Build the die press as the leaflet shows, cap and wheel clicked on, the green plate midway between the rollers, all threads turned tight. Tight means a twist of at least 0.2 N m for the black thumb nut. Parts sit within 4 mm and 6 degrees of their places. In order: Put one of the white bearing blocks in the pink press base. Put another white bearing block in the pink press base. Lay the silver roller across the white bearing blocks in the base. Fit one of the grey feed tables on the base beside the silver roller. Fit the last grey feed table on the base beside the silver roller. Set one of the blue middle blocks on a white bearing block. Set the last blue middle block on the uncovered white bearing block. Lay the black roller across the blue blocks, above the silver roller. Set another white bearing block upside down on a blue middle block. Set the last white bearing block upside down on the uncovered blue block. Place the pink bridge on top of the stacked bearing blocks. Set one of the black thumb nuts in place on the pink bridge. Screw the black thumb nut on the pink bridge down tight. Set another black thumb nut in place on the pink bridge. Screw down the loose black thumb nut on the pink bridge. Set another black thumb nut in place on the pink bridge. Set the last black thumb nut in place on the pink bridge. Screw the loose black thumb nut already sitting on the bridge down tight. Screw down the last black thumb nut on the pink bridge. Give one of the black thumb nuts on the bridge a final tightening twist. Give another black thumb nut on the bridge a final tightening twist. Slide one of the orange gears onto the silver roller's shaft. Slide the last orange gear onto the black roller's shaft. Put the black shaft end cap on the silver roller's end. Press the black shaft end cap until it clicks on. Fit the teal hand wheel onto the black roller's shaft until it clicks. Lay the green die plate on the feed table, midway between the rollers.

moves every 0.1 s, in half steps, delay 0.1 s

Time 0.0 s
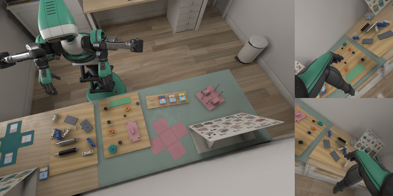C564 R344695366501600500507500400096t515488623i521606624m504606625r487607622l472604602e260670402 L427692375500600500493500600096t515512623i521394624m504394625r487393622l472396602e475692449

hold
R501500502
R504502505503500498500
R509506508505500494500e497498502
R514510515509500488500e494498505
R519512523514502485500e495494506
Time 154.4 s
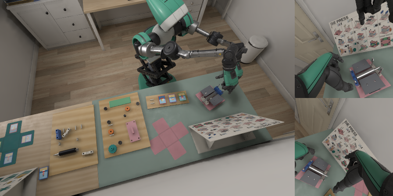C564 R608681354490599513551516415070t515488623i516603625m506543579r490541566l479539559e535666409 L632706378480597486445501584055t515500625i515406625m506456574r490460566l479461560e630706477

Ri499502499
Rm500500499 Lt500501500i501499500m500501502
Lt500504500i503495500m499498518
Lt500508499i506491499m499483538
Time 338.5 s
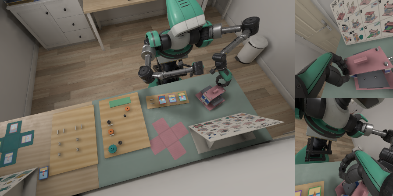C564 R571703391501600500538500593016t515532624i524562625m506563625r490543556l478542551e494692383 L626723382499600501430499572020t515473624i523437625m506439625r490457556l478458551e670666459

L503500498500610500500m501502499
L503500498500608500500t499493498e524550552
L502500499500604500500t499495499i500501500m500502499r500503510l501503509
L502500499501602502500t499489498i500504499m499504498r500503508l501503507
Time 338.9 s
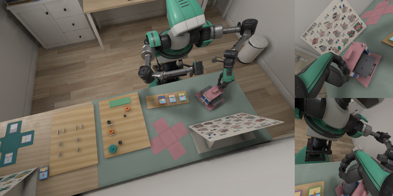C564 R571703391501600500538500593016t515532624i524562625m506563625r490543556l478542551e494692383 L626723382500600501504499600019t517472624i523437625m507440625r490457556l478458551e678679473

L502500499501602502500t500483496i499508498m499508497r500501504l501501503
L500502497501602502500t500482494i499510497m499509496r500500497l501500498
L499502498503604500500t499484495m499508497r500500497
L497502500503608500500t499488496i499508498m500506498r500500497l500500498
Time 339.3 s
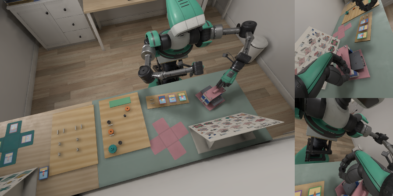C564 R571703391501600500538500593016t515532624i524562625m506563625r490543556l478542551e494692383 L626723382501600500572500570016t517470624i524436625m506441625r490459562l479460556e679683472

L497500500502588503500t499494499i499504499m500503499r500499500l500500499
L497500500504548502500t500501500i500501500m501500500r500500501l500500501
L498500501503518500500t500501500i500499500m500499500
L500500503503502500500t499501500i500499500m500498500
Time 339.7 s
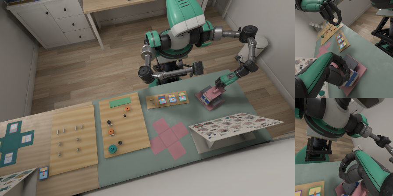C564 R571703391501600500538500593016t515532624i524562625m506563625r490543556l478542551e494692383 L626722381500600499598500518018t518471624i524435625m506440625r490459560l479460555e676683460

L500502503t499502500i500498500m500498500
L498506501502502499500t500503500i500498500m500497500
L498506501t500503500i499497500m500496500
L500504500t500501500i500499500
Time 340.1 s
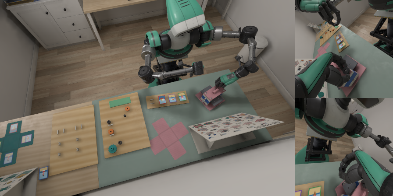C564 R571703391501600500538500593016t515532624i524562625m506563625r490543556l478542551e494692383 L626723381500600500599500517023t517473624i524433626m506438625r490459561l479460556e676683459

L500506500m500499500
Li500499500
R500500500
Li500498500
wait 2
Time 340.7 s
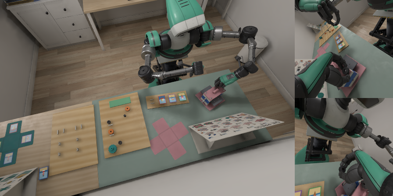C564 R571703391501600500538500593016t515532624i524562625m506563625r490543556l478542551e494692383 L626723381500600500599500516025t517474624i524432625m506435625r490459561l479460556e676683459

L499498506500484500500i500497501
L499494508500466500500
L499492506500448500500r500500501e511494544
L500494503500432500500t499500500i500501500m500497500r500500502l500500501
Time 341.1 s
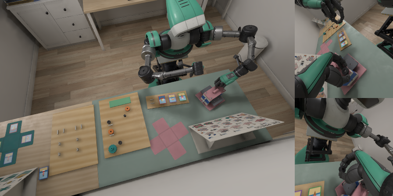C564 R571703391501600500538500593016t515532624i524562625m506563625r490543556l478542551e494692383 L626723382500600500595500532026t517474624i524430626m506435625r490459561l479460556e677684463

L501498502500416500500i500502500
L501500502500404500500r500500502l500500502
L500498500499400498500t499501500r500500502
L499496498499398498500m500499500r500500502l500500502
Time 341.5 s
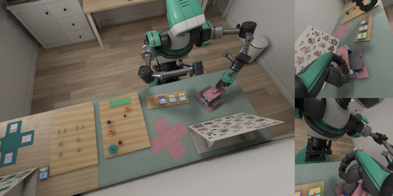C564 R571703391501600500538500593016t515532624i524562625m506563625r490543556l478542551e494692383 L626723383500600501564499577027t517474624i524431626m506433625r490460563l478461557e679684473

L499498498498396501500t499501500r500500502e494474495
L499498498498394501500
L499498498499392498500l501500501
L499498498499390498500e462438426
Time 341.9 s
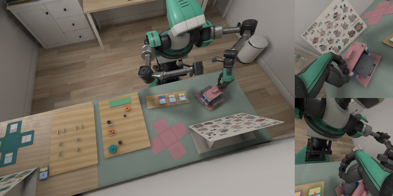C564 R571703391500600500538500593016t515532624i524562625m506563625r490543556l478542551e494692383 L626723382499600500483499599028t516475624i524432626m506432625r490460566l478461559e678680473

L499500498500388500500
L499500498502386499500e439438408
Rt501524491i498488496m499490496 L497500500502386499500
L498500501502386499500e431464414
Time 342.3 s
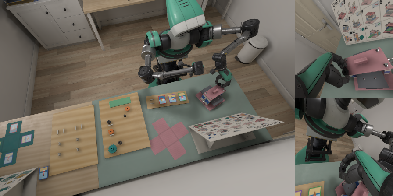C564 R571703391500600500538500593016t515532624i524562625m506564625r490543556l478542551e494692383 L626723382499600499416499554028t516475624i524432626m506432625r490460566l479461559e669667456

L498502501502388499500e425460429
L498500501502388499500e419456441
L498500501502388499500t499496500i500506499m500505500e426468450
L500498500501388502500e439482458
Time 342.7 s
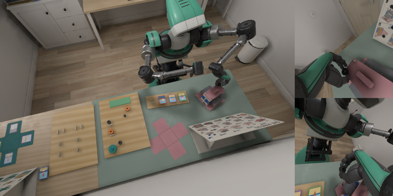C564 R571703391500600500538500593016t514532624i524562625m505564625r490543556l478542551e494692383 L626723382500600499404500474028t516475624i524432626m506432625r490460566l479461559e654659441

L500498500500416500500t500496500i500505500
L500498500500466500500i499501500m500501500
L498500501500524500500t501487496i499505498m499506497r500500498l500500498
L498500501500572500500t503477492i498511496m499511495r500500497e517486527
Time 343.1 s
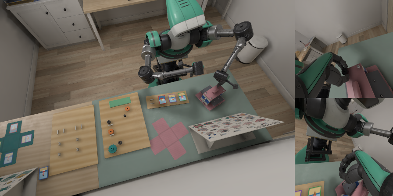C564 R571703391500600500538500593016t514532624i524562625m505564625r490543556l478542551e494692383 L626723382500600500425500434020t515471624i524437625m507435625r490460566l479461559e646657435

L498498501500600500500t502476491m499511495l500500497
L501498502500610500500i498512496m500512495r500500497
L502498503500610500500r500500497l501500498
L501496502502610499500t500479493i499511497m500511496l501499498
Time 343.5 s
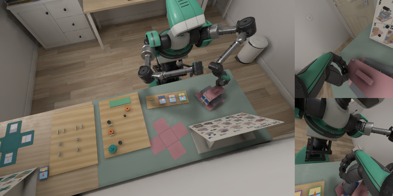C564 R571703391501600500538500593016t514532624i524562625m505564625r490543556l478542551e494692383 L626723382499600500400499502016t516469624i523438625m506437624r490460562l479461556e652655443

L501498502502610499500t500480493i499509497m500509497r500500497l501499498e578550569
L503498500500610500500t499482494i499508498m500508497l500500498e585574574
R501500502498500501500 L506498501500608500500t499485495i499506498m500507497r500499497l500500498
L506498501500608500500t498488496i499504499m500505498l500500498
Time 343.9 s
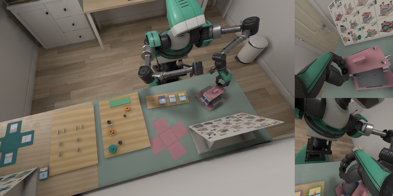C564 R571703391501600500538500593016t514532624i524562625m505564625r490543556l478542551e494693383 L625723382499600501426499567016t516469624i524439625m506437625r490460560l479460554e668664457

L506498501500608500500t498490497i499503499m500504499r500499498
Rt504524491m501489496 L506498501498606501500t498491498i499503499m500503499r499499498l500499499e532560566
L506498501500604503500l500499499
L506498501501602502500t498490497m499504498r499499499
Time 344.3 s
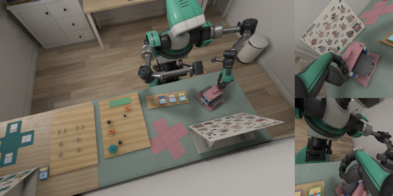C564 R571703391500600499538500593016t514532624i524562625m505564625r490543556l478542551e494692383 L625723383501600501506499600018t516470624i524438625m507436625r490458557l479459552e678678472

L504500499501600502500r500498499l500499499
L504500499500600503500t497492497
L503498498500600503500t497490497i499506498m500506498
L502498499501604502500t498488496i499507498m500507497
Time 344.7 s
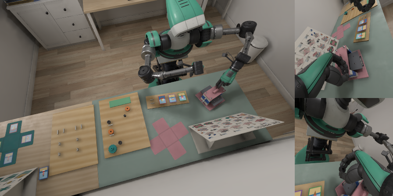C564 R571703391500600499538500593016t514532624i524562625m506564625r490543556l478542551e494692383 L625723383501600500572499569018t516469624i524437625m506436625r490457556l478458551e679683473

L502498499501602502500t498490497i499506498m500506498
L499498498502568503500t500497499i500502499m500502499
L499498498501528502500t500501500i500499500m500499500
L500498500501508502500t500501500i500498500m500498500
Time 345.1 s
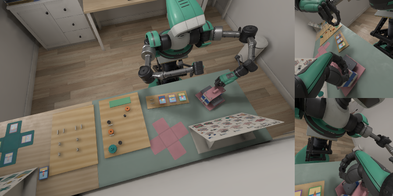C564 R571703391500600499538500593016t514532624i524562625m506564625r490543556l478542551e494692383 L626723383501600500599499517018t516470624i524438625m506436625r490457556l478458551e677683461

Lt500501500i500497500m500497500
Lt500502500i500497500m500497500
hold
Lt499502500
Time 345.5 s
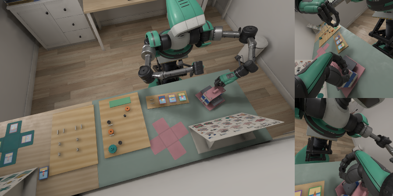C564 R571703391500600499538500593016t514532624i524562625m506564625r490543556l478542551e494692383 L626723383500600500599500515024t516472624i524434625m506432625r490457556l478458551e676684460

R500498500
Li500499500r500501501l500500501
Li500498500r500502504l500502504
Lr500501503l500501503
Lt499501500r500502506l500501504
Lr500501504
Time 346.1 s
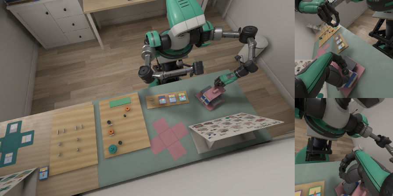C564 R571703391500600500538500593016t514532624i524562625m506564625r490543556l478542551e494692383 L626723383500600500599500516027t516474624i524432625m506432625r490458559l478459554e676684460

Lr500500504l501502504
Lr500500503
Ll501501503
L501500502500474500500r500500502e505498521
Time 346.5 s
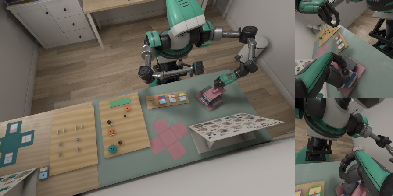C564 R571703391500600499538500593016t514532624i524562625m506564625r490543556l478542551e494692383 L626723383500600500599500516028t515475624i524432625m506432625r490459564l478461558e676684460

L503500500499430498500r500500502
L503498500499402498500
L501496502497396500500e512502563
L500498500498398501500
